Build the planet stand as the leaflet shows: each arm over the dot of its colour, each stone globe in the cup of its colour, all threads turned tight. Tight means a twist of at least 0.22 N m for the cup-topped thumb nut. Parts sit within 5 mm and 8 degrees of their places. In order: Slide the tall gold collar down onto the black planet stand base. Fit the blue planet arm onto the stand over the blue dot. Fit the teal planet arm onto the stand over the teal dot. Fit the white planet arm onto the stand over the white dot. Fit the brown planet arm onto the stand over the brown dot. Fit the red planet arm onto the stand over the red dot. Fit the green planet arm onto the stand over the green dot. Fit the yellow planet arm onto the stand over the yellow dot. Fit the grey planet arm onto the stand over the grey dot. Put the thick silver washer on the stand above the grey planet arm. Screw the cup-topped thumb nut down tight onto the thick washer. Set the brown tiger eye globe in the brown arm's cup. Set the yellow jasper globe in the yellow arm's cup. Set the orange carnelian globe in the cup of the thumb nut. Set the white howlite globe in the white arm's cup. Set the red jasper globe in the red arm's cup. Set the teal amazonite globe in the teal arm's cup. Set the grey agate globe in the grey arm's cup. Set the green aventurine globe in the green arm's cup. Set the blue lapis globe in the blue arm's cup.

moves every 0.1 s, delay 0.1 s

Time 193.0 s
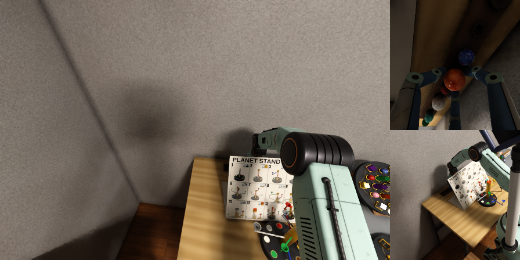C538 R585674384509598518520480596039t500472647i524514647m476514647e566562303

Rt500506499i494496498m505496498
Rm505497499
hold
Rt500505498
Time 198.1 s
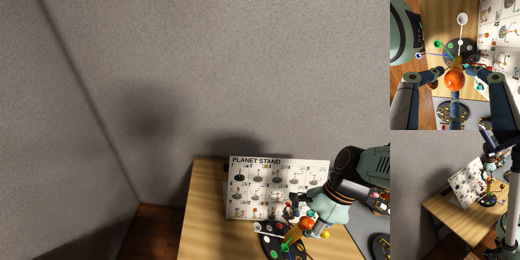C538 R587625291494599492560510580050t500467647i528516647m472516647e555513236

R500494500
R500484500m501500500
R500481500
R500486502
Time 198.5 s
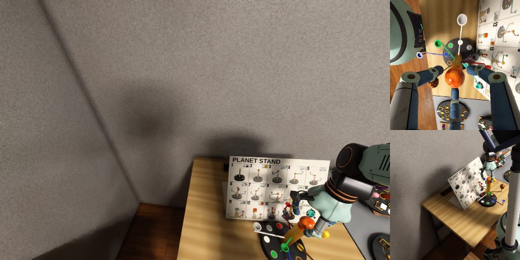C538 R587622291494600492560510580053t500466647i530517647m470517647e554513234

R501488511
R501487525
R502484540500498500500
R503481551500496501500
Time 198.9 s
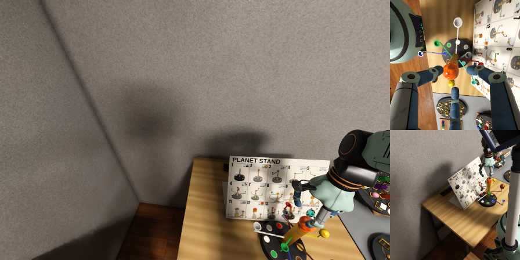C538 R588616297494600492560510580053t500466647i530517647m471517647e554513235

R504479558500495501500
R505480560501495500500
R507483560502494500500
R509486561502493500500
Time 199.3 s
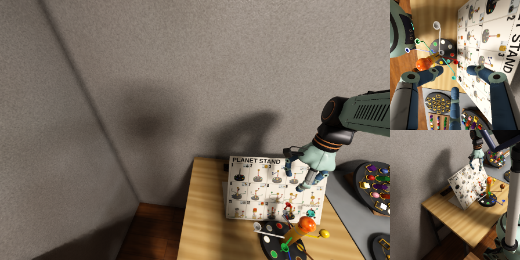C538 R589607320494599491554511583053t500466647i530517647m471517647e561517250

R512493561502493500500
R515501560503493499500
R517511558503493499500
R518522555503493499500
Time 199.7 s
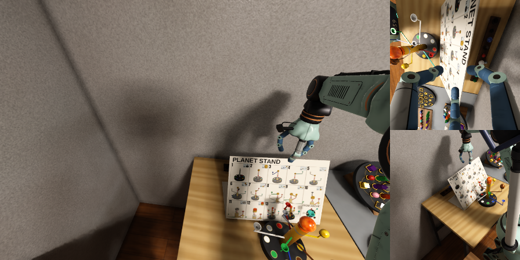C538 R595603347495600493545508589053t500466647i530517647m471517647e568527271

R518534549503493499500
R517543542503493498500
R515551534503493498500
R513556528504493499500
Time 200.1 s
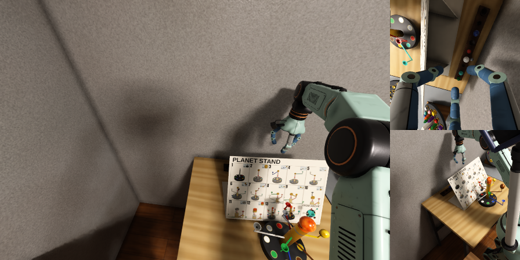C538 R602616368497600495536505593053t500466647i530517647m471517647e574546290

R510559521503493499500
R508561515503493498500
R505561511503494499500
R503557506502495500500
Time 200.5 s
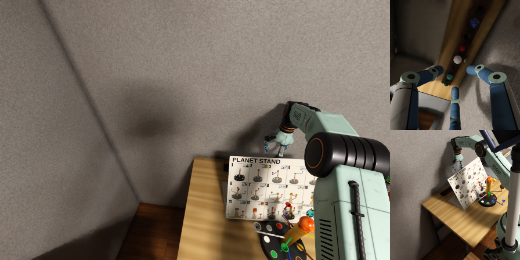C538 R606641378499600499526502597053t500466647i530517647m471517647e578561300

R503547503501497500500
R501533501
R500519500
R500508500
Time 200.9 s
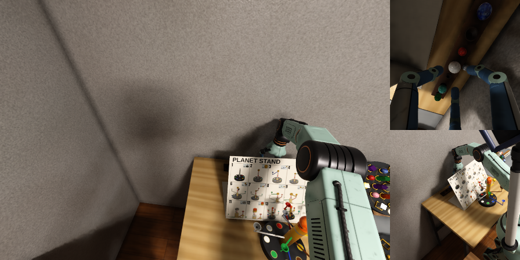C538 R607662381499600500521500598053t500466647i530517647m471517647e580570304

hold
hold
hold
R501509499500499499500t500503499i496497499m504497499
R502518499t500510497i488493496m512493496
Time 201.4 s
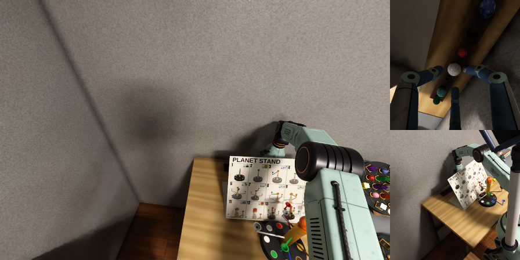C538 R607664381499600500521500598053t500466647i530517647m471517647e580571304

R501523499t500504499i494497499m505497499
R501521500t500510497i487493495m512493495
R500516500t500498502i504502502m496502502
R500510500
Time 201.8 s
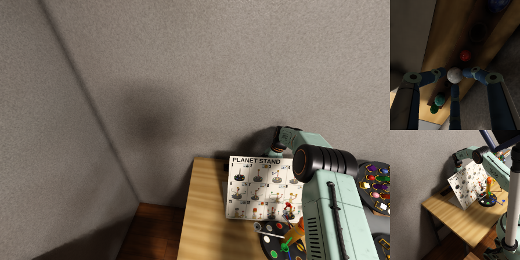C538 R608672380500600500520500598035t500473645i521512645m479512645e580575306

R500506499t500495502i507504503m492504503
Rm496502501
Ri501501500
hold
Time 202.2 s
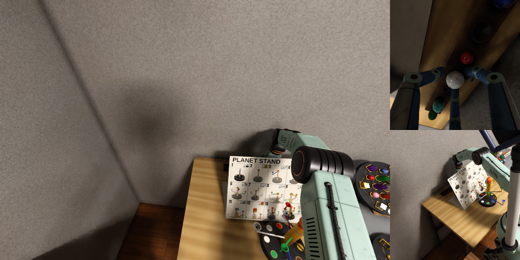C538 R608675380500600500520500598044t500470647i526515647m474515646e581577306

Rt500505500i495497500m504498500
hold
Rt500505500m504498500
Rt500505500i495497500m504498500
Rm504498500
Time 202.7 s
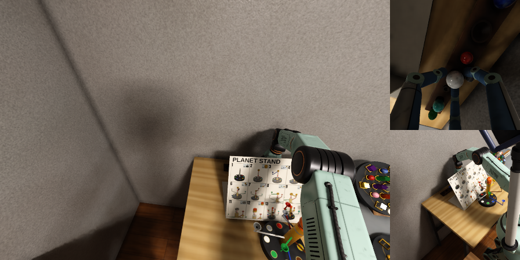C538 R608675380500600500520500598036t500475647i522513647m477513646e581577306

Rt500502499i497498499m503499499
Rt500503499i496497498m503498499
hold
Rt500504499i495497498m504498499
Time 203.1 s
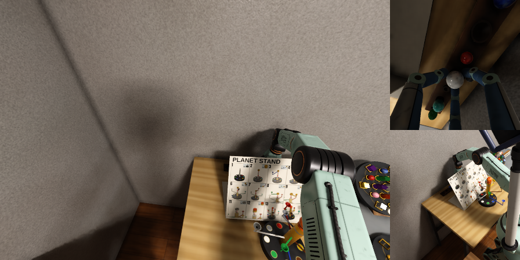C538 R608675380500600500520500598031t500477647i520511647m480512646e581577306

hold
hold
R500486500
R500470500
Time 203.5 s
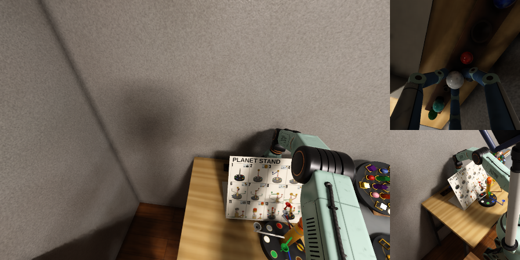C538 R608675380500600500520500598030t500477647i519511647m480512646e581577306

R499454499500499500500
R497445497500498500500
R495438494500497500500
R493435491499497500500t500504498i495496498m504497498
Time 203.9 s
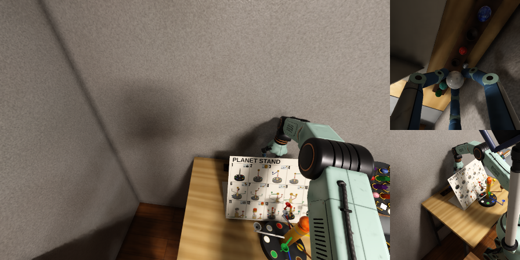C538 R607653379500600501518499598030t500477647i519511647m480512646e579566302

R490435487499497500500t500505498i494496498m505497498
R487436483499496500500
R482440477499496500500
R478444471500496500500
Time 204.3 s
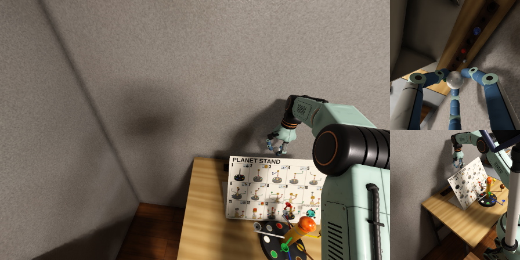C538 R602625373501600500513500599029t500478646i519511647m480511646e575550294

R473453463500496500500
R469463456499496500500
R466478450499496501500
R464493446499496501500
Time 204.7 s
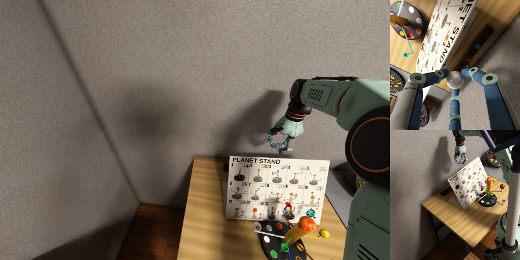C538 R590607356501600501507499600029t500478646i519511647m480511646e566531276

R465508444499496500500
R467519444499496500500
R470527447499497501500
R472532448499497501500
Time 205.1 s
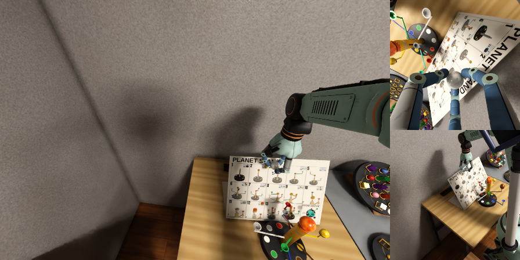C538 R575611332501600501501499600029t500478646i519511647m480511646e558518255

R473534448499497501500
R474534448499497500500
R477531452499497500500
R480527456499497501500
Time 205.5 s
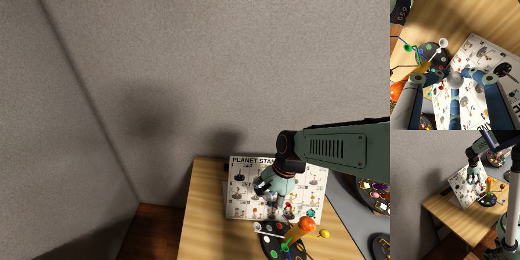C538 R563626310501600500497500600029t500478646i519511647m480511646e554514241

R485519467
R490511479
R495505490500500500500
R499501498t500503499i496496498m503498499
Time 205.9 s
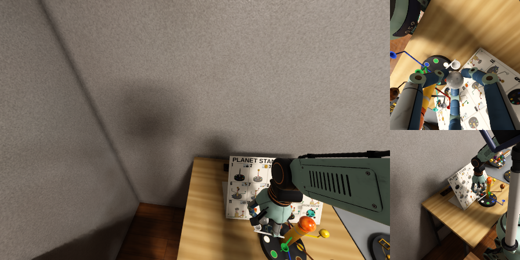C538 R557634297500600500495500600029t500478646i519511647m480511646e553513234

hold
hold
R499510501
R499521502
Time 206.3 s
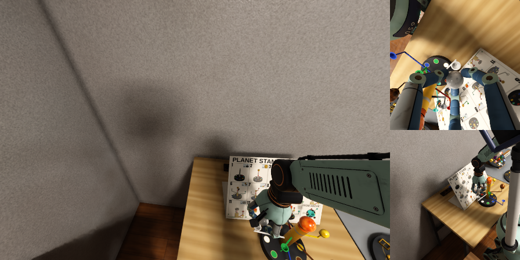C538 R557634297500600500495500600029t500477646i519511647m480511646e553512234

R499525502
R500522501
R500516500t500504499i495496498
R500510500t500505498i494496497m505497498
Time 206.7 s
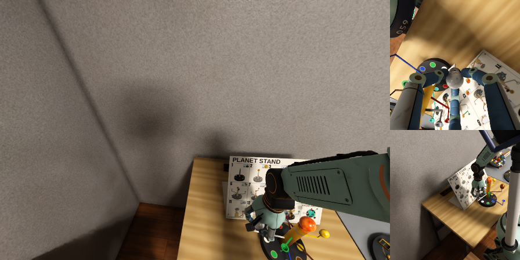C538 R557644298500600500495500600029t500477646i519511647m480511646e554514242

Rt500504499i495496498m504497499
R500501500i496497498m503498499
hold
hold
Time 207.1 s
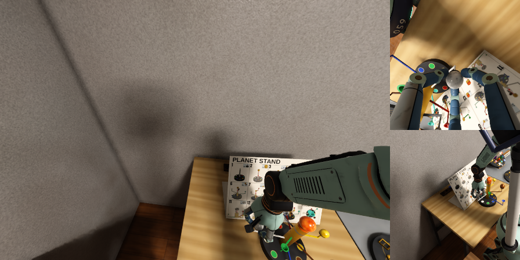C538 R557646298500600500495500600029t500477647i519511647m480511647e554515245

Rt500503499i497498499m502498499
Rt500501500i499499500m501499500
Rt500499500i501500500m499501500
Rt500497500i503501500m497502500
Rt500495500i504502500m495503500
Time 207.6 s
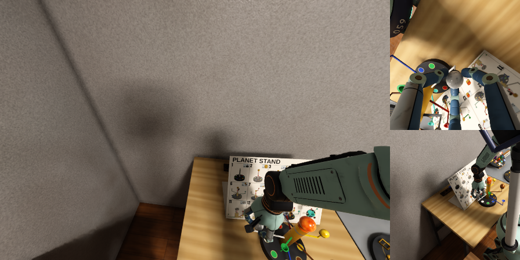C538 R557646298500600500495500600031t500477647i520511647m480511647e554515245

Rt500493500i506504500m494503500
Rt500495500m496502500
Ri503502500
hold
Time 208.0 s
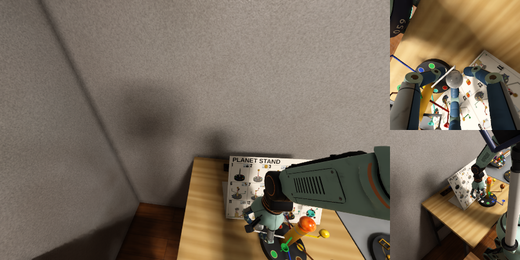C538 R557646298500600500495500600043t500470647i525514647m474514647e554515245

Rt500501500
R500498500
R500490500
R500482500
R501482503
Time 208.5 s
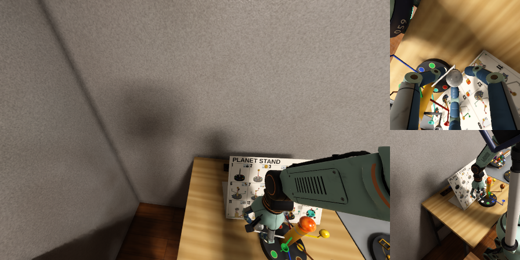C538 R557644298500600500495500600044t500470647i526515647m474515647e554514243

R504485508
R510479520499501500500
R516470532499502500500
R521464541500503500500
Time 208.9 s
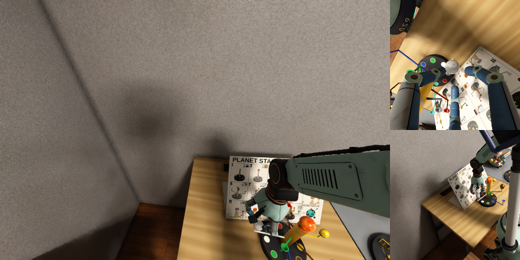C538 R559636302500600500495500600044t500470647i526515647m474515647e554513240

R523461545500503500500
R524461547500503500500
R524464548500504500500
R525467551500504500500
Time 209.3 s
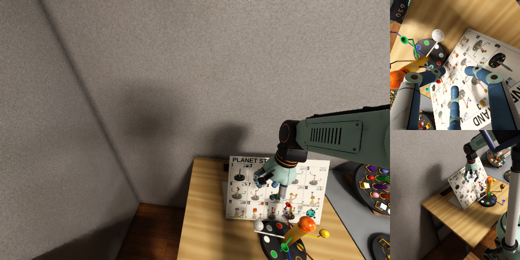C538 R569619321500600499499501600044t500470647i526515647m474515647e555515246

R526472553500504499500
R526481557500504499500
R526491559501504500500
R525506558501504500500
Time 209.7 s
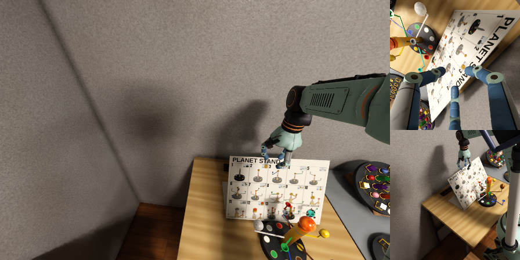C538 R580606344500600499506501600044t500470647i526515647m474515647e560522263

R524520556501504499500
R521535552501504499500
R517546544501504500500
R513556535501503500500
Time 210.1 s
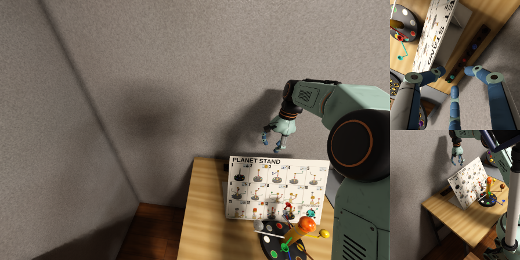C538 R590613367500600499512501599044t500470647i526515647m474515647e568538285

R510561528501503499500
R507563521501504499500
R505564515501503500500
R503563509501503500500
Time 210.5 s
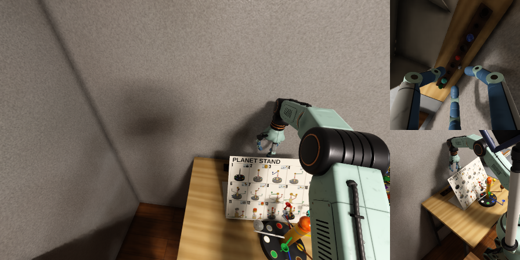C538 R595638380500600499517501599044t500470647i526515647m474515647e572557299

R502558505
R500543502501502500500
R500529501
R500514500
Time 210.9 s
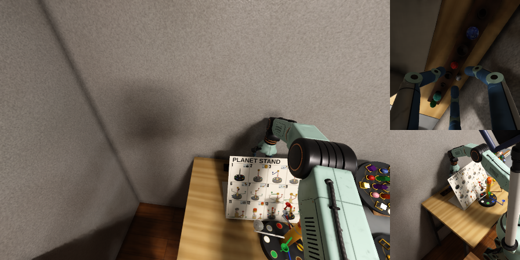C538 R596662383499600499520501598044t500470647i526515647m474515647e574569305

hold
hold
R500509499500500499500t500506500i495497500m505498500
R500518498
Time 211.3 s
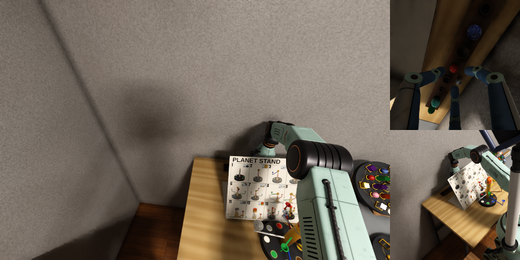C538 R596665383499600500521500598044t500470647i526515647m474515647e574571306

R500522498m505498500
R500520499501500500500t500504498i495497498m504498498
R500516500t500500499i499499500m501499500
R501509500t500499500
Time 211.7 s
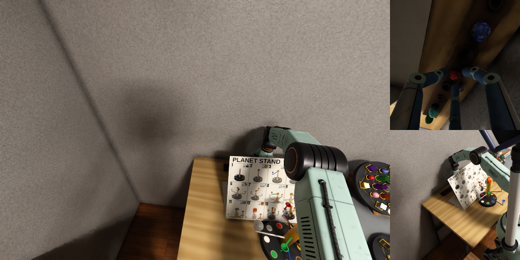C538 R596674382500600500521500598033t500477647i521512647m479513646e575574307

R500504500
hold
hold
hold
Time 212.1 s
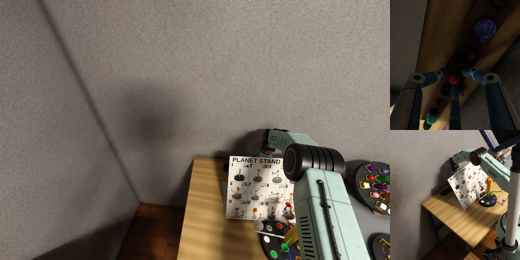C538 R597676382500600500521500598033t500476647i521512647m479512647e575575307

Rt500505500i494497500m505497500
hold
Rt500505500
Rt500505500i496498499m505497500
Rt500503499i495497498m504498498
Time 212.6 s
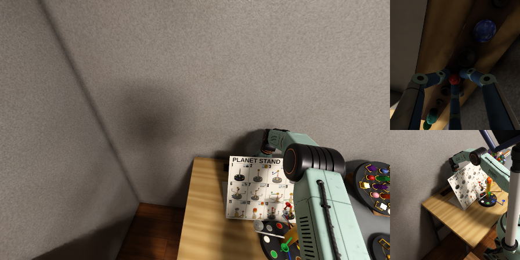C538 R597676382500600500521500598022t500481647i516509647m483510647e575575307

Rt500505498i493496497m506497497
Rm505497497
Rt500505498m505497498
hold
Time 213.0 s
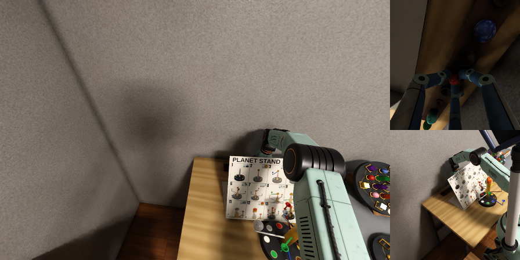C538 R597676382500600500521500598018t500483646i514508646m485508646e575575307

hold
R500488500
R500474500
R500459499
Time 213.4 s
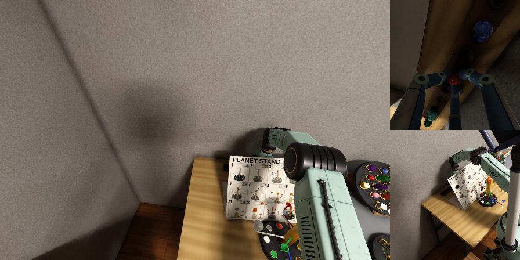C538 R596673382500600500521500598017t500483646i514508646m485508646e575574307

R500450497
R500442496500501500500
R500440493500502500500
R500439489500503500500
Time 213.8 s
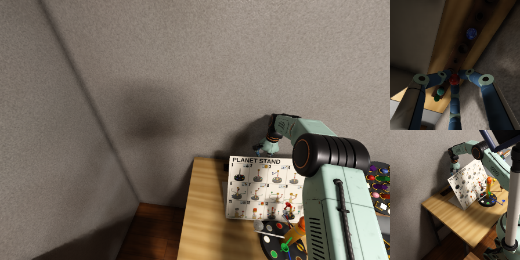C538 R596650381500600501522499598017t500483646i514508646m485508646e573562302

R499440485499503500500
R498441481499503500500
R497445475500504500500
R496448467500504500500
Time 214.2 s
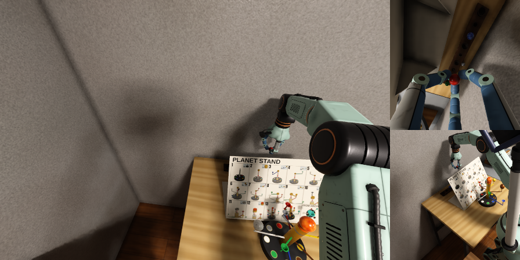C538 R596624373500600501526499596017t500483646i514508646m485508646e571548293

R494455460499504500500
R493468453499504500500
R492482448499504500500
R492499444499503500500
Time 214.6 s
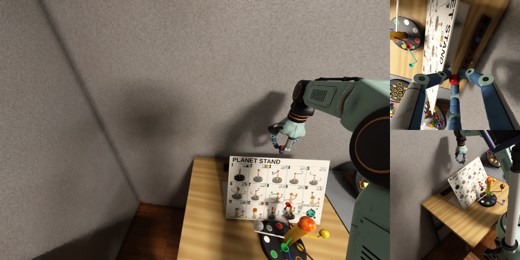C538 R593608355501600501532498595017t500483646i514508646m485508646e567530276

R493513442499503500500
R496525445499503501500
R499533449499503501500
R503536455
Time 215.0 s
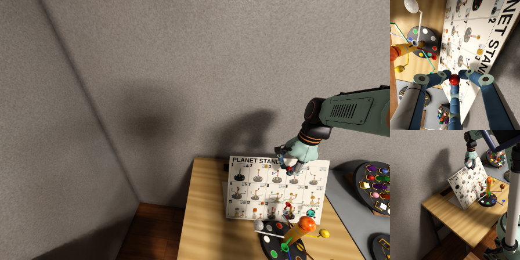C538 R591615331500600501537499593017t500483646i514508646m485508646e562519257

R505534461499500500500
R505527471
R504517482
R502509492
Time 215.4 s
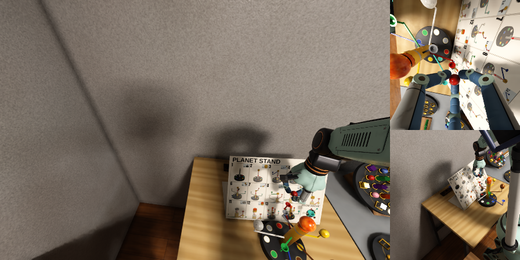C538 R592628316500600501537499593017t500483646i514508646m485508646e561517251

R501503498
Ri494496497
hold
R500501500
R499510500
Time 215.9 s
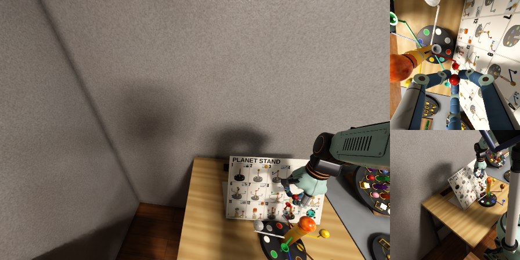C538 R593630314500600500537500593017t500483646i514508646m485508646e561517250

R499520501
R500524502
R500522501
R499516500
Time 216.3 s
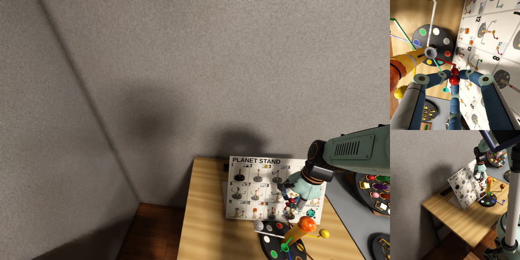C538 R593638315500600500537500593017t500483646i514508646m485508646e563519255

R499510499
hold
R500501500
hold
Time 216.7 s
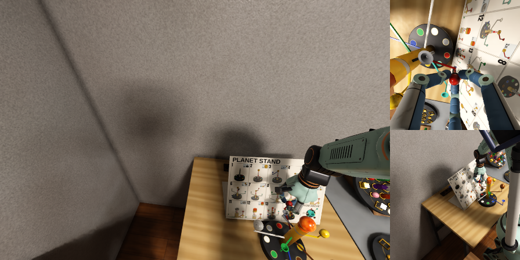C538 R592642315500600500537500593017t500483646i514508646m485508646e564520257

hold
Rt500502499i497498499m502498499
Rt500499500i499500500m501500500
Rt500498500i502501500m498501500
Rt500496500i504502500m496502500
Rt500491500i509505500m492505500
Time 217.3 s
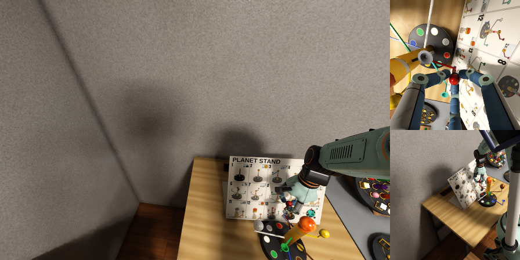C538 R592642315500600500537500593020t500481646i515509647m484509646e564520257

Rt500492500
Rt500495500
hold
R500493500
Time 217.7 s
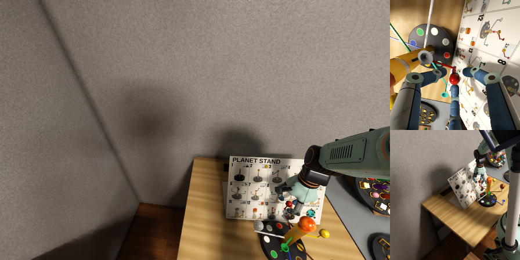C538 R592642315500600500537500593037t500473646i523513647m477513646e564520257

R501482500
R503470505500499500500
R506461512500498500500
R512455523500497500500
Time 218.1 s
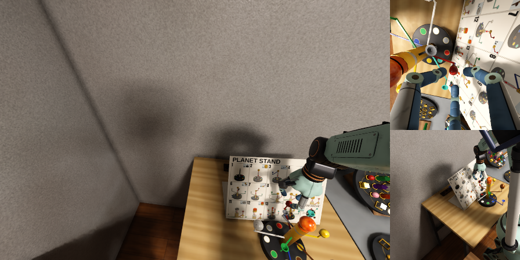C538 R593632316500600500536499593038t500473646i523513647m477514647e563518254

R517456533499496499500
R521460542499495499500
R522466549500495500500
R524473554500495500500
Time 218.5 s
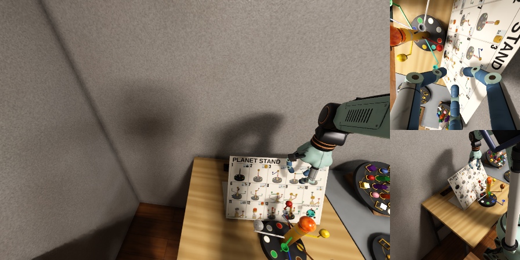C538 R601613331501600500530500595038t500473646i523513647m477514647e564519256

R526482557500495499500
R527495557501494499500
R529509556501494499500
R530525550501494499500
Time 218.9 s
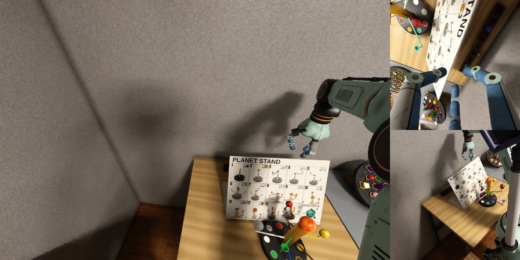C538 R612607355502600500522500598038t500473646i523513647m477514647e573531274

R528540542501494499500
R525551533501494499500
R521557525501495498500
R517562518501495498500
